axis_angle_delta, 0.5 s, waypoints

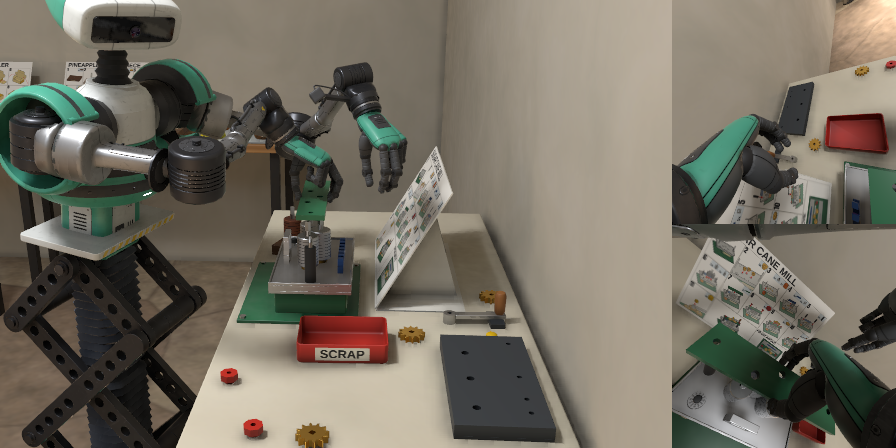R 394 183 230, 0 0 -100, 95 30 0, 52, tips 15 13 125, 24 80 126, 7 80 125, -10 42 56, -22 42 51. L 555 115 291, 0 0 -100, -82 57 0, 33, tips 15 -23 125, 23 -71 125, 6 -71 125, -10 -40 66, -21 -39 60. Base. Camera 961 -1244 692, -32 89 -33, 94 34 0

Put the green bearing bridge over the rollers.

right position: 0.1 -0.4 -1.5; rotation: 0.51 -0.29 -0.81 0.9; gripper: 3.8; thumb: 0.2 3.0 -0.6; index: -0.2 -1.6 -0.3; middle: -0.1 -1.5 -0.4; ring: 0.0 0.0 0.0; little: 0.1 -0.1 0.1
left position: 0.0 0.0 0.0; gripper: 3.3; thumb: 0.0 0.0 0.0; ring: 0.0 0.0 0.0; little: 0.0 0.0 0.0
base: 0.0 0.0 0.0
